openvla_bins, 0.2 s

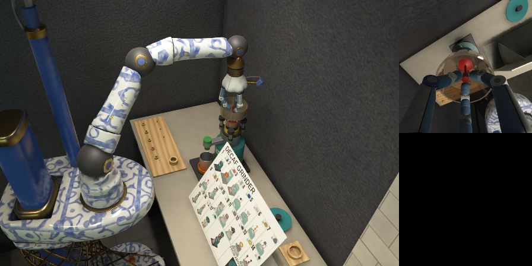R 130 -101 1351, 2 75 66, -61 54 -59, 18, tips 0 -17 147, 15 9 147, -15 8 147. Base. Camera 1957, 2 -74 -67

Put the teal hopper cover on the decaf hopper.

129 120 120 128 128 128 44 128 128 128 128 128 128 128 128 128 128 128 128
